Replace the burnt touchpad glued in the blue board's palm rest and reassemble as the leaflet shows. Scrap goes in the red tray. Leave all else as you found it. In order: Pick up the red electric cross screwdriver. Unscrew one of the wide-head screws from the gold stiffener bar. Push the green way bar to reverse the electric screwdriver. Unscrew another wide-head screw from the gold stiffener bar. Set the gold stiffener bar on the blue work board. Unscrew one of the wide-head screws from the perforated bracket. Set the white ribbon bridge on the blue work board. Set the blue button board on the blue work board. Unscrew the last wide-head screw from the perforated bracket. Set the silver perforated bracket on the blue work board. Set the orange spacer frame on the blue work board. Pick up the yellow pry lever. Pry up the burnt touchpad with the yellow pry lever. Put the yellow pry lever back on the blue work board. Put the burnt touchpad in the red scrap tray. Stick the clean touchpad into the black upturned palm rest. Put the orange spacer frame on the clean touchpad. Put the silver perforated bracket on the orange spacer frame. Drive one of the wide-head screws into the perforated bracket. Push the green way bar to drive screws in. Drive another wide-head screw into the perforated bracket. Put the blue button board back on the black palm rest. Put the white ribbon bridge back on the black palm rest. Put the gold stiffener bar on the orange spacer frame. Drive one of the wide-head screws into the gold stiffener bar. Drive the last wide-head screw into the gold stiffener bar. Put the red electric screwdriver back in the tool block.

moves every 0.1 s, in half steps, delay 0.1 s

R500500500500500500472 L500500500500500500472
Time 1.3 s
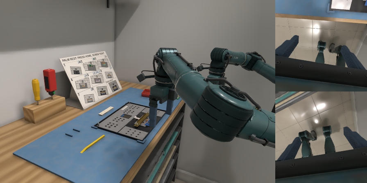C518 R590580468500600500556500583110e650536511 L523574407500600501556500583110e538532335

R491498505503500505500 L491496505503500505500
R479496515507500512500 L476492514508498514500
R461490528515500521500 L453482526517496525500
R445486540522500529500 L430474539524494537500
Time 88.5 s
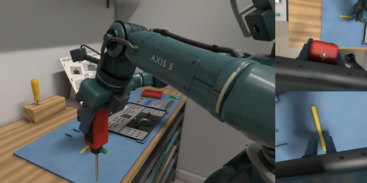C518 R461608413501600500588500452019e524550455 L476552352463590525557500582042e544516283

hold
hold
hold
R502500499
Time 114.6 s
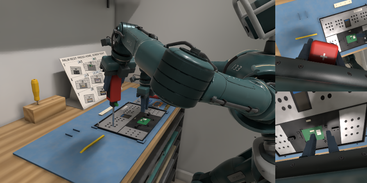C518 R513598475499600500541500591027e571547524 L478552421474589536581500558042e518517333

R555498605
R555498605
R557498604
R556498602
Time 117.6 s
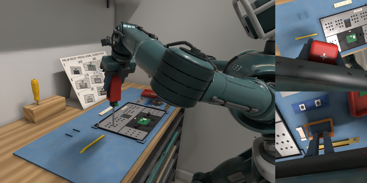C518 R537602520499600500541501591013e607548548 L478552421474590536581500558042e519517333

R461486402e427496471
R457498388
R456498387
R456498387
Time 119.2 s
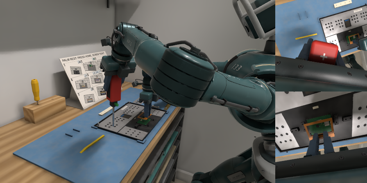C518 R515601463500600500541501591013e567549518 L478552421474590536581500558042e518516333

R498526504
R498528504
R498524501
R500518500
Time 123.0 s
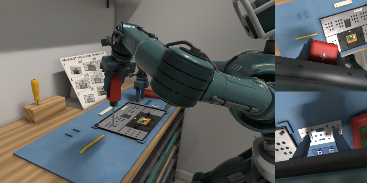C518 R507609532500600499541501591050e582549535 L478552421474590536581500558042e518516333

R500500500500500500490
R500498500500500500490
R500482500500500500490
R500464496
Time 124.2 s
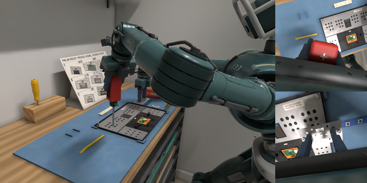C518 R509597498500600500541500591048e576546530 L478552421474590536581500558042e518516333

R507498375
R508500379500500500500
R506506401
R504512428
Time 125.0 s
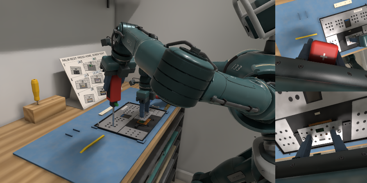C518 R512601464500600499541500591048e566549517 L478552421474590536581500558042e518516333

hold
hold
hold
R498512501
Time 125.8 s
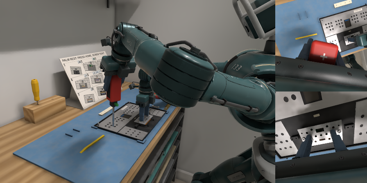C518 R512606464500600499541500591048e566551517 L478552421474590536581500558042e518516333

R500512500500500500510
hold
R500502500
hold
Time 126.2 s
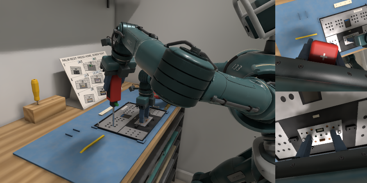C518 R512607464500600499541501591048e566552517 L478552421474590536581500558042e519516333

hold
hold
hold
hold
R500480500501500502500 L503504521505504492500
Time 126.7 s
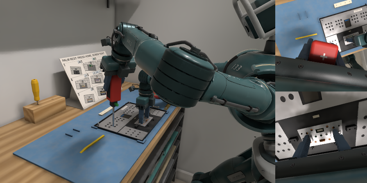C518 R512608464500600499541500591058e566552517 L478552421474590536581500558042e518516333

R498458501501496506516 L507514547510508482500
R490438503501480525500 L511524577516514468500
R481426507501464546500 L516530602519518458500
R476418507503454561500 L519536619524520453500e458536594
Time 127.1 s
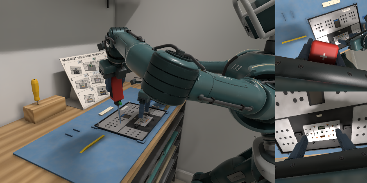C518 R510596465482598499528506596074e569546522 L479557436498588547584476549042e512520344

R474418506503448568500 L520536623527520451500e464548600
R474418504503444568500 L515528607524518458500e474550597
R476418503505446567500 L512522583519514465500e483546585
R482428501503456556500 L508512553513510478500
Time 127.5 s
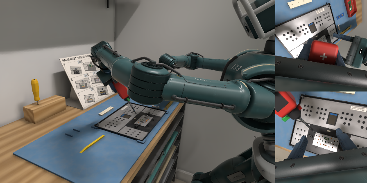C518 R505580466444582487489508599074e578543532 L482563457528576558578446533042e507528360

R490446499502466543500 L506506529507504489500
R493466500501478530500 L503500512503502494500
R496480500500488516500
R497490499500494507500
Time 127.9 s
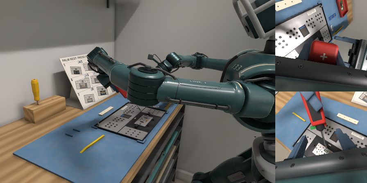C518 R503570466427563473466501594074e588544539 L483565463537571561574438527042e506533369

hold
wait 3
L499498498
hold
hold
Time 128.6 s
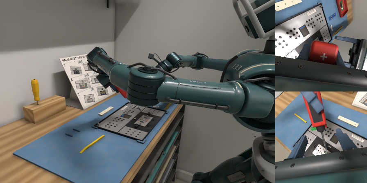C518 R502569466426561472465500594074e589545540 L483565463537571561574438527042e506533369

hold
R487512494
R470526488
R451540480
R444546480501498502500
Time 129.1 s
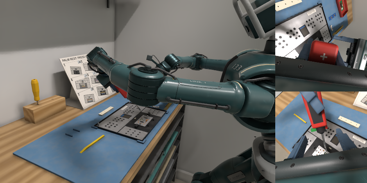C518 R499572464426561472465500594074e587546538 L483565463537571561574438527042e506533369

R454536493
R469520511500500500500
R483508519
R491502519
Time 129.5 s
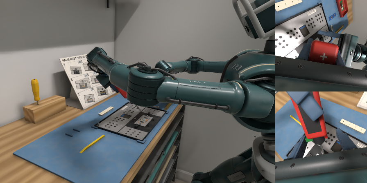C518 R490579463426561471464500593075e581550534 L483565463537571561574438527042e506533369

L502498496
hold
hold
hold
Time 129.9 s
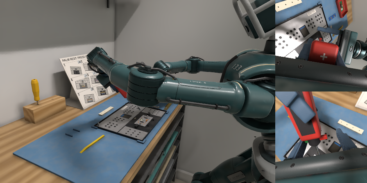C518 R488579465426561471464500593075e582550534 L483565463536570561574438527042e506533368

R512492493
R528482488
R552466497
R571456518502502499460
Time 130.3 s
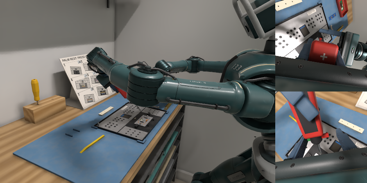C518 R492577463426561472464500593074e584548536 L483565463537571561574438527042e506533369

R584476548501508495500
R590504570501514490500 L503498501499500503500
R590524581501518486500 L512496497496496509500
R588532585502520485500 L525494492491494519500
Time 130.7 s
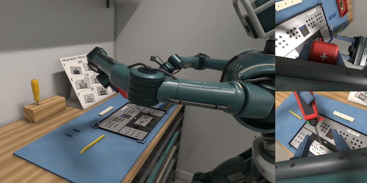C518 R510574475427565478471500596047e601545546 L483565463535572560575440528042e506532367

R585534585502520485500 L543490486484490535500
R583534581502518485500 L558486484479488547500
R569528566502514487500 L569482480474486555500e524406474
R551522551502512492500 L570484477473484556500e531398498
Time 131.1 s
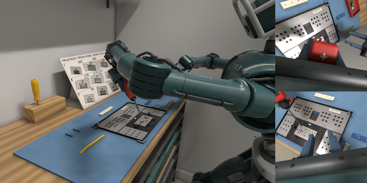C518 R526580491432572488483501599034e617545551 L492563461513583554584462539042e507523361

R534516533501508495500 L556492481479488543500e528422511
R521510520501506495500 L537504488487492529500
L518512494492496514500
R501500502 L508514498
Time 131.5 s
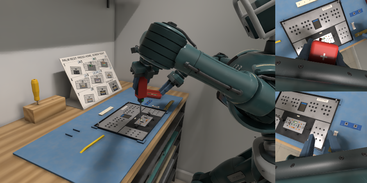C518 R534583499435575493490501599034e627544552 L504562457478589539586500550042e513506362

L502510499
hold
R500500500
hold
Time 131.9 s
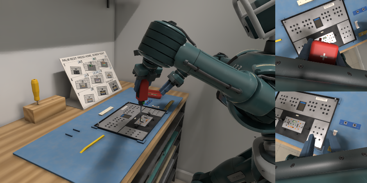C518 R534583499435576493490500599034e627544552 L504564457478590538586500550042e513506362

hold
L501504502
L501510502502500499500
L501514502
L500512500
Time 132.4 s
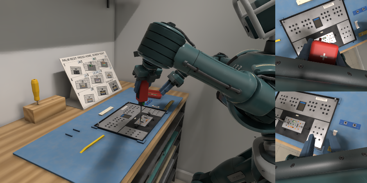C518 R534583499435576493490500599034e627544552 L504566457478590539586499550042e512507363

L500514500
L503516501
hold
L500516500
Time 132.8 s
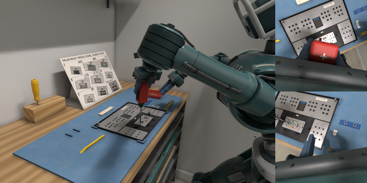C518 R534583499435575493490500599034e627544552 L504567457477589539587500550042e512508363

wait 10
L498518501
hold
hold
hold
hold
hold
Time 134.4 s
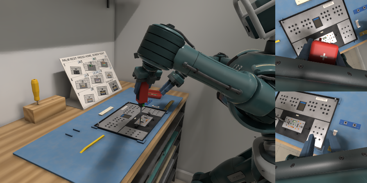C518 R534583499435575493490500599034e627544552 L505567458478590539587500549042e512508363

hold
L500520500
hold
hold
L498520501
hold
hold
L497518499501490497500
L497516499501484497500
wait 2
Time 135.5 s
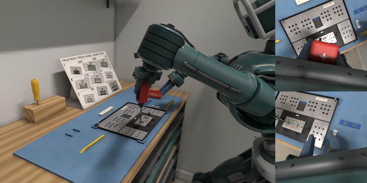C518 R534583499435576493490500599034e627544552 L505567458477589539587501550042e512508363

hold
L497506499
L497498499501484497500
L497498499501478497500
L495496499501472497500
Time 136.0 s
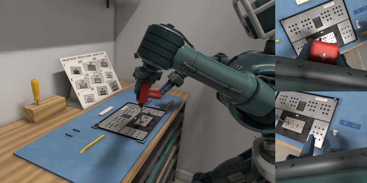C518 R534583499435576493490500599034e627544552 L505567458477590538586500551042e512508363

L495492499501474497500
L495488499501474502500e508480509
Le507480508
hold
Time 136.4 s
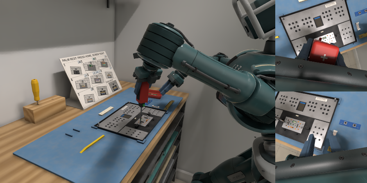C518 R534583499435576493490500599034e627544552 L505567458477590536583498556043e512507364

hold
hold
hold
L502500499499502498500
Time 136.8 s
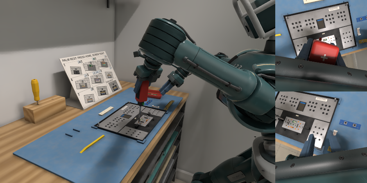C518 R534583499435576493490500599034e627544552 L504566457472589535578500563043e513505365

L502492499499508498500
L501478502500516500500
L501480502500518500500
L503496501500516500500
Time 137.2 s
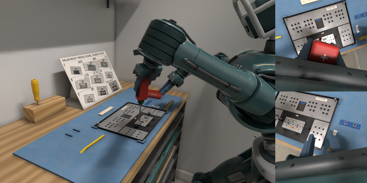C518 R534583499435576493490500599034e627544552 L504563458475590537582499557043e513506364

L502510499500512500500
hold
hold
hold
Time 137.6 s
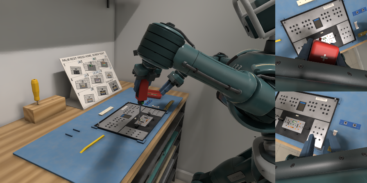C518 R534583499435576493490500599034e627544552 L504564458478590538586500551043e512507362

L503502501501494497500e503494501
L504508500501490495500e502494503
L503512498501492497500
L503514498499496498500
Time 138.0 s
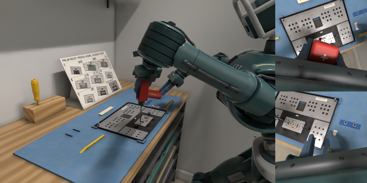C518 R534583499435576493490500599034e627544552 L505566458478590538584497555043e513507363

L502516499
L500516500
L500514500502500499500
hold
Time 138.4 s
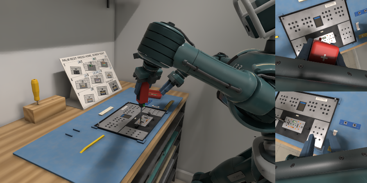C518 R534583499435575493490500599034e627544552 L505567457477590537583498556043e512507364

hold
hold
hold
hold
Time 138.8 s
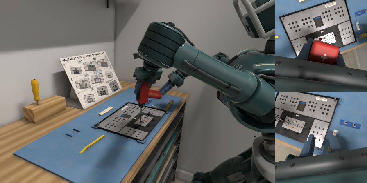C518 R534583499435576493490500599034e627544552 L505567457477590537583498556043e512507363

hold
hold
hold
hold
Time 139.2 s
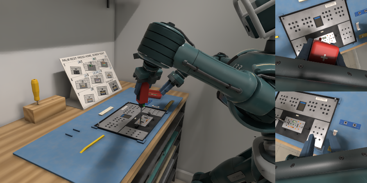C518 R534583499435576493490500599034e627544552 L505567457477590537583498556043e512507363

hold
hold
L500514500
hold
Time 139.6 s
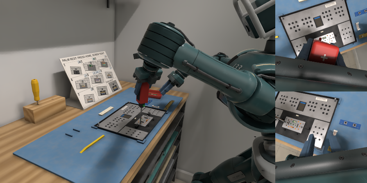C518 R534583499435576493490500599034e627544552 L505568457477590537583498556043e512507363

hold
hold
L501514502
hold
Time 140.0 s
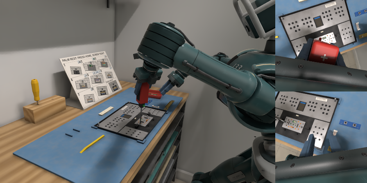C518 R534583499435576493490500599034e627544552 L505568457477590537583498556043e512507363

hold
hold
L500514500
hold
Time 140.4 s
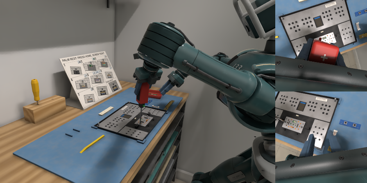C518 R534583499435576493490500599034e627544552 L505568457477590537583498556043e512507364

hold
hold
L501516502
hold
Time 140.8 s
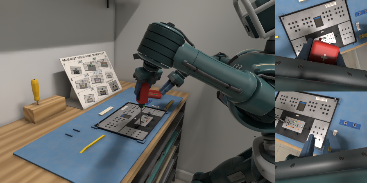C518 R534583499435576493490500599034e627544552 L505568457477590537583498556042e512507363

hold
hold
L505514504
hold
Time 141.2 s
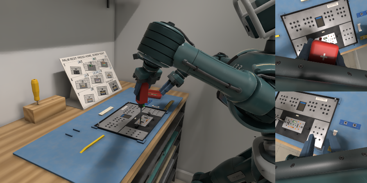C518 R534583499435576493490500599034e627544552 L504568457476590536582499558042e512507364

L505512504
L505506504
L505494504
L505478504
L505462504
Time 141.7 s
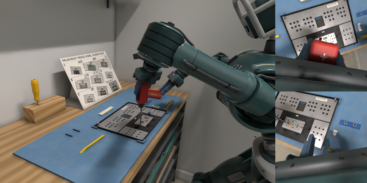C518 R534583499435576493490500599034e627544552 L504567457477590536582499557042e512507364

hold
L504488502
hold
L499500498
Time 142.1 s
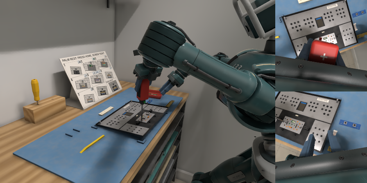C518 R534583499435576493490500599034e627544552 L505564458478590538583497556042e513506363

hold
hold
L498490504498506497500
L492486507496512493500
L494492506496514493500
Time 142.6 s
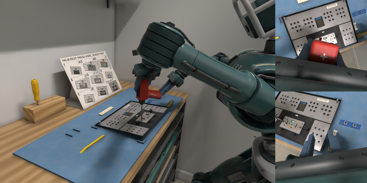C518 R534583499435576493490500599034e627544552 L504563458482591537585495553042e512507364

L498504504496512498500
L499512503
L498512501500502500500e501500502
hold
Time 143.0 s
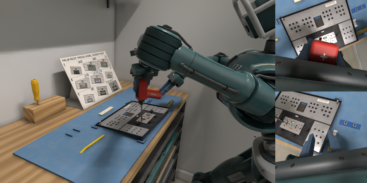C518 R534583499435576493490500599034e627544552 L504566459486592536587495549042e511509365

L500500500
L500496500
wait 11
L500498500
hold
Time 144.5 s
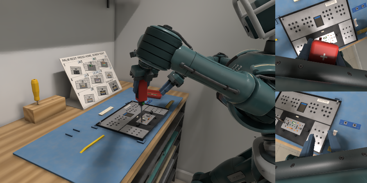C518 R534583499435576493490500599034e627544552 L504566459486592536587494549042e512509365

hold
hold
hold
hold
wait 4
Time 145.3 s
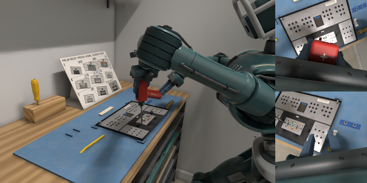C518 R534583499435576493490500599034e627544552 L503566459485592536587495549042e512509365

L502500499
hold
hold
hold
hold
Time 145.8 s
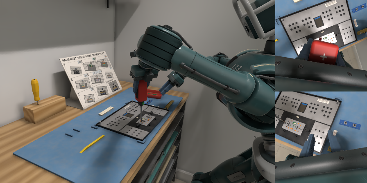C518 R534583499435576493490500599034e627544552 L503566459485592536587495548042e512509365

hold
L499502498500494500500
L499504498500490500500
L500504500500492500500
hold
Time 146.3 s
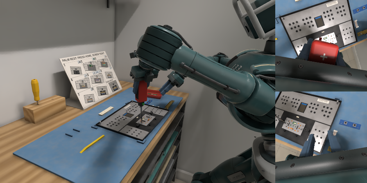C518 R534583499435576493490500599034e627544552 L503567459484592536585494552042e512508365

hold
hold
L499502498499494503500
L497506499499490503500
